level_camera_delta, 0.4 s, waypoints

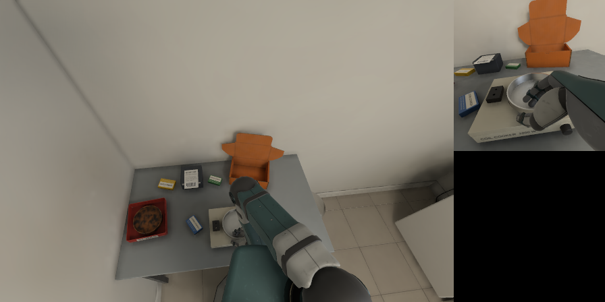R 36 1008 240, -70 68 22, 30 1 95, 24, tips 15 27 124, 21 66 126, 5 66 125. Base. Camera 1878, 0 80 59, 100 0 0

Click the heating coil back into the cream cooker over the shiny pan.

R536464511498511494554t500473500i500527500m500527500 B500500500
